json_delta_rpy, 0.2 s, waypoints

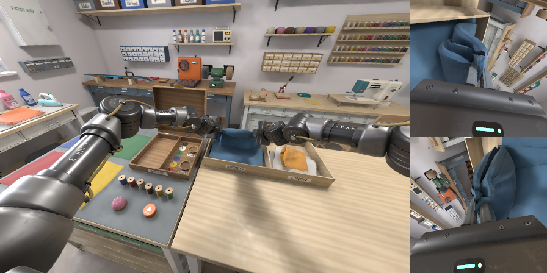R 794 -96 1034, 79 29 -53, -56 0 -83, 8. L 808 89 1022, 79 -30 -53, 56 0 83, 7. Base. Camera 136 20 1435, 80 19 -57, 23 -97 0

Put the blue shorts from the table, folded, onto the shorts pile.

{"right": {"position": {"x": -11.3, "y": 0.3, "z": -9.4}, "rotation": {"roll": 0.2, "pitch": 2.6, "yaw": 0.0}, "grip": 0.05}, "left": {"position": {"x": -10.3, "y": 0.5, "z": -7.5}, "rotation": {"roll": 0.2, "pitch": 2.6, "yaw": 0.0}, "grip": 0.04}, "base": {"forward": -0.2, "left": 0.0, "turn_left": 0.0}}
